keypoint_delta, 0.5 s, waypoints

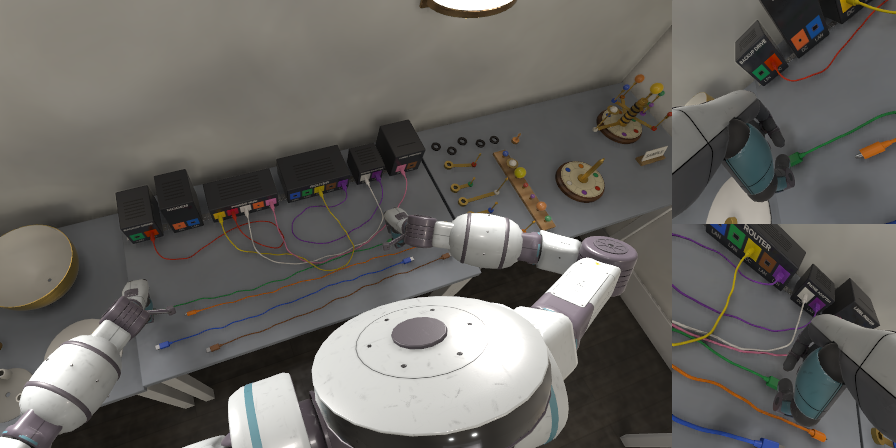R 279 1230 613, 12 99 -4, -27 7 96, 5, tips 24 40 133, 27 76 135, 9 55 93. L -471 1230 350, -7 99 -11, 40 -7 -92, 5, tips 24 -40 133, 26 -76 136, 9 -55 92. Base. Camera 1269, 6 88 47, 100 -7 0

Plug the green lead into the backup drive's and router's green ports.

R486536494t500500500i500500500m500500500 L517536504501499498497500507t500500500i500500500m500500500 B500500500
